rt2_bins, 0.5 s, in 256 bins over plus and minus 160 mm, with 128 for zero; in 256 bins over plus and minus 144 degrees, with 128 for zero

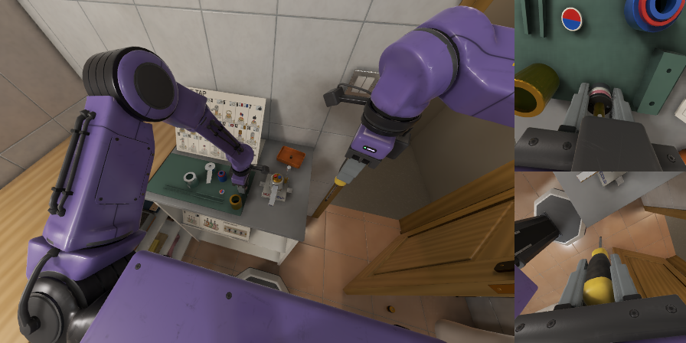R 377 -118 357, 0 0 -100, 94 -33 0, 30. L 465 165 24, 0 0 -100, 100 -1 0, 32. Base. Head 14 54. Camera 120 18 654, 56 14 -81, 25 -97 0

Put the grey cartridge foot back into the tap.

0 128 128 128 128 128 128 200 135 105 182 128 128 128 185 128 128 128 128 128
